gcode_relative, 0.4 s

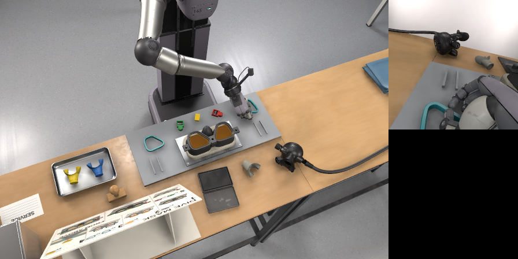R 513 74 11, 14 55 -82, 97 -25 0, 0, tips 14 29 90, 16 44 91, 5 37 54, -8 34 49. Base. Camera 1108 -427 1163, -45 20 -87, 32 94 5

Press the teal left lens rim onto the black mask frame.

G91 G1 X4.0 Y-9.7 Z30.6 A0.3 B-0.3 C-10.0 S0.0
M100 (thumb) 0.1 -3.4 1.5
M100 (index) -1.2 2.0 2.1
M100 (middle) 0.1 1.0 -1.3
M100 (ring) 0.0 0.9 -0.8
